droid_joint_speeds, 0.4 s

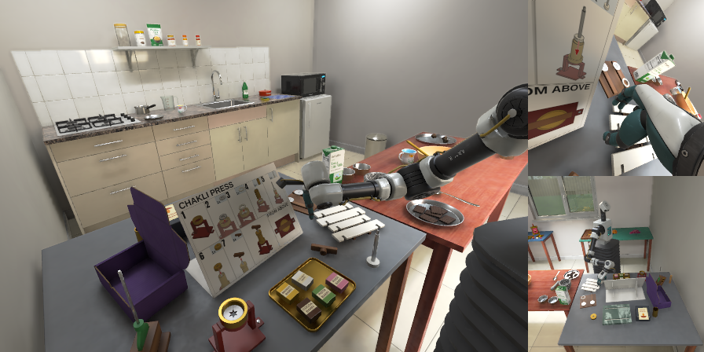R joints 0 42 98 3 -110 99, 319 -559 92, -10 -4 -99, -24 -97 6, 56, tips 15 11 124, 23 82 125, 6 82 125, -10 40 66, -22 39 59. Torso joints 357. Base. Camera 597 200 594, -14 -90 -41, -98 17 -5

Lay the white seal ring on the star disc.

[-0.33, 0.62, -0.38, 0.81, 0.39, 0.61, 0.41, 0.000, 0.000, 0.000, 0.000, 0.000, 0.000, 0.000, 0.000, 0.000, 0.000, 0.000, 0.000, 0.000, 0.000, 0.000, 0.000, 0.000, 0.000, 0.000]
